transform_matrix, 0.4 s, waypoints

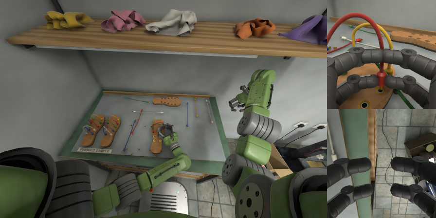R 594 -458 150, 1 0 -100, 0 -100 0, 21, tips 18 -18 131, 18 18 131, -18 19 131, -18 -19 131. L 480 32 75, 87 50 -4, 50 -87 0, 0, tips 18 5 129, 18 -4 129, -18 -11 131, -18 12 131. Base. Camera 108 3 730, 62 4 -78, 6 -100 0
right matrix: 1.000 0.004 0.008 0.594 0.004 -1.000 -0.001 -0.458 0.008 0.001 -1.000 0.150; gripper: 0.021; thumb: 0.018 -0.018 0.131; index: 0.018 0.018 0.131; middle: -0.018 0.019 0.131; ring: -0.018 -0.019 0.131
left matrix: 0.034 0.496 0.868 0.480 0.015 -0.868 0.496 0.032 0.999 -0.004 -0.037 0.075; gripper: 0.000; thumb: 0.018 0.005 0.129; index: 0.018 -0.004 0.129; middle: -0.018 -0.011 0.131; ring: -0.018 0.012 0.131
base: 0.000 0.000 0.000

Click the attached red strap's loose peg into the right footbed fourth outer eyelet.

right matrix: 1.000 0.004 0.008 0.595 0.004 -1.000 -0.001 -0.458 0.008 0.001 -1.000 0.150; thumb: 0.018 -0.019 0.131; index: 0.018 0.019 0.130; ring: -0.018 -0.020 0.131
left matrix: 0.039 0.502 0.864 0.480 0.014 -0.865 0.502 0.034 0.999 -0.008 -0.041 0.055; thumb: 0.018 -0.015 0.112; index: 0.018 0.026 0.101; middle: -0.018 0.021 0.103; ring: -0.018 -0.020 0.103
